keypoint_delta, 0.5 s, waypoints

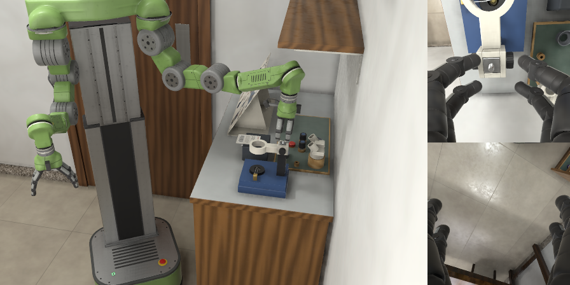R -593 1031 1318, 0 100 0, 95 0 30, 126, tips 18 -74 147, 18 74 147, -18 74 147, -18 -74 147. L 259 918 1474, -2 100 0, 28 1 96, 42, tips 19 29 146, 18 -29 147, -18 -29 146, -18 29 146. Base. Camera 1155, -1 54 84, 100 1 0

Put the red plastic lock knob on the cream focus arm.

R500499501500501499500501499 L496490552530501476473500525t500499501i500500500m500500501r500500501 B500500500
